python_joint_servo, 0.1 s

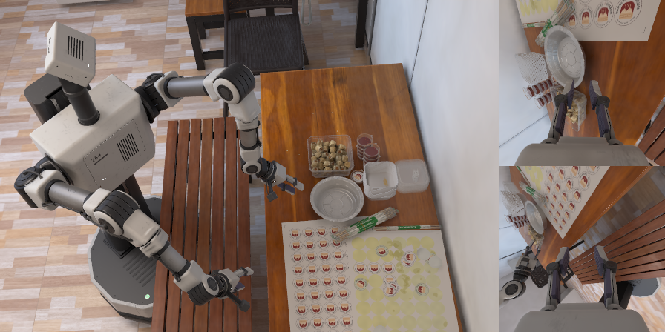R joints 115 -13 65 58 -56 -24, 670 17 166, -1 64 -77, -1 -77 -64, 45. L joints 127 12 123 41 41 -102, 549 390 112, 48 43 -77, -57 -51 -64, 27. Torso joints 629. Camera 1296 -398 1831, -45 36 -82, 72 69 -9
right.servo_j([2.005, -0.234, 1.137, 1.005, -0.982, -0.422])
right.gripper.move(0.045)
left.servo_j([2.220, 0.203, 2.141, 0.721, 0.721, -1.776])
left.gripper.move(0.027)
torso.move(0.629)

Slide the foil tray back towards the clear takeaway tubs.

right.servo_j([2.005, -0.235, 1.137, 1.006, -0.981, -0.421])
left.servo_j([2.270, 0.176, 2.190, 0.747, 0.714, -1.772])
